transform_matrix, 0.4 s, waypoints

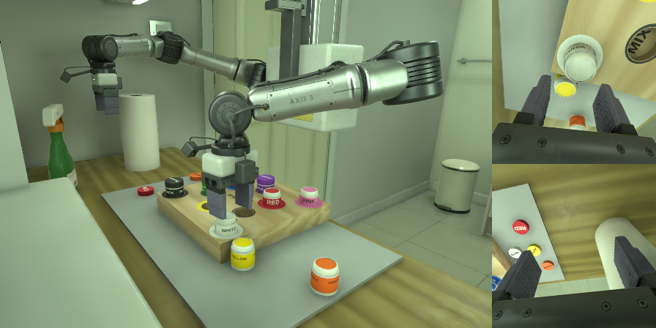R 642 -224 238, 0 0 -100, 1 -100 0, 94. L 575 360 115, 1 0 -100, -99 -16 -1, 55. Base. Camera 878 828 366, -56 -78 -29, -81 58 1
right matrix: 1.000 0.011 0.001 0.642 0.011 -1.000 -0.003 -0.224 0.001 0.003 -1.000 0.238; gripper: 0.094
left matrix: 0.161 -0.987 0.006 0.575 -0.987 -0.161 0.005 0.360 -0.004 -0.007 -1.000 0.115; gripper: 0.055
base: 0.000 0.000 0.000

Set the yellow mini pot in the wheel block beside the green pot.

right matrix: 1.000 0.011 0.001 0.642 0.011 -1.000 -0.003 -0.223 0.001 0.003 -1.000 0.238
left matrix: 0.021 -1.000 0.006 0.576 -1.000 -0.021 0.001 0.400 -0.001 -0.006 -1.000 0.083
base: -0.001 0.000 0.000
